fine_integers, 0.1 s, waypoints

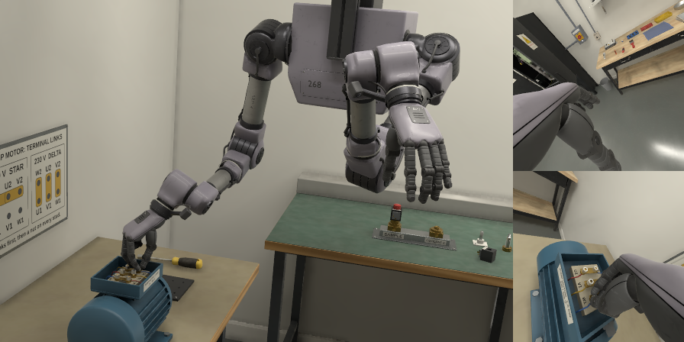R 351 -398 215, 0 1 -100, 79 -61 -1, 0, tips 16 40 124, 21 55 125, 5 54 125, -12 42 56, -28 40 51. L 564 263 599, 0 0 -100, -80 -61 0, 96, tips 15 12 123, 26 -105 124, 5 -106 125, -16 -106 122, -40 -102 103. Base. Camera 1638 436 883, -89 -37 -26, -40 91 7
35074,-39798,21510,-28128,-13802,-32,0,1556,3977,12362,2116,5546,12548,500,5375,12485,-1173,4241,5595,-2772,4001,5072,56438,26270,59911,-28140,13956,-28,9600,1502,1198,12309,2592,-10542,12444,500,-10619,12530,-1612,-10634,12168,-3972,-10202,10318,0,0,0

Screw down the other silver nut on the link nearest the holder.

35398,-39829,21489,-31297,-2310,-15,0,1712,5640,11707,2019,4511,12153,500,4489,12027,-1162,4245,5587,-2751,4009,5065,56437,26283,59896,-28146,13953,-22,9600,1500,1194,12310,2592,-10540,12445,500,-10616,12531,-1612,-10633,12168,-3972,-10201,10319,-41,-3,-2
